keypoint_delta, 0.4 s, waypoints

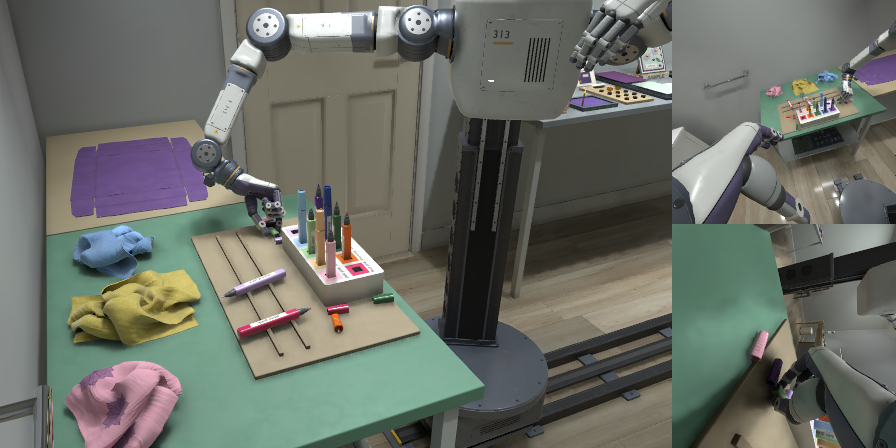R -148 632 1234, 30 77 -56, 88 -1 47, 3, tips 15 33 124, 16 59 126, 7 43 71, -10 40 63, -21 39 57. L 459 203 1066, -14 94 32, 85 -6 53, 96, tips 15 12 123, 21 -106 124, 4 -106 125, -13 -107 122, -28 -104 102. Base. Camera 1456, 0 45 89, 100 0 0

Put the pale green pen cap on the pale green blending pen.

R509449477499515522493512514t501505499i501494498m500500498r500500499l501501498 L500500501500500498500500498 B500500500
